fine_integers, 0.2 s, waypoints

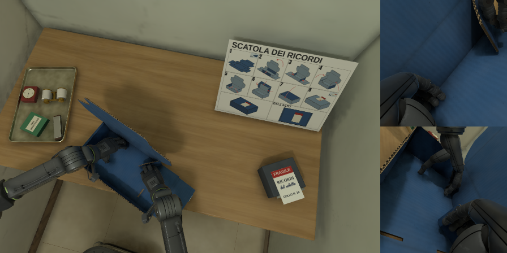R 575 -122 812, 11 12 -99, 63 76 16, 76, tips 12 -5 105, 18 83 105, 4 83 105, -11 83 102, -24 83 88. L 636 45 794, 2 -1 -100, -87 50 -2, 70, tips 12 2 104, 18 -81 105, 3 -81 105, -11 -81 102, -23 -82 89. Base. Camera 499 -304 1769, 32 11 -94, 29 -96 -1
57515,-12170,81182,10416,28922,2309,7552,1235,-472,10483,1810,8344,10532,376,8337,10502,-1057,8344,10200,-2367,8301,8842,63612,4527,79436,-15667,27087,-207,7019,1228,212,10441,1781,-8055,10508,339,-8080,10529,-1066,-8140,10249,-2350,-8185,8901,0,0,0

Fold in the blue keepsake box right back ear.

56076,-15003,81087,10830,28778,2293,7489,1238,-470,10485,1769,8281,10528,379,8355,10501,-1055,8363,10196,-2478,8544,8688,63535,4523,78763,-15770,26987,-368,7043,1708,214,10463,1781,-8073,10505,344,-8268,10612,-1062,-8160,10246,-2368,-8180,8912,-2,-3,-1
